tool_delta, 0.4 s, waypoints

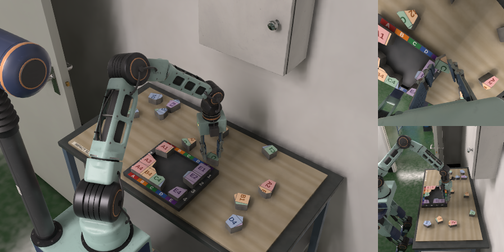R 48 1165 1204, 1 100 2, 98 -1 19, 41. Base. Camera 2094, -2 65 76, 100 3 0

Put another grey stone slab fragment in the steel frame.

R501419499501500428492
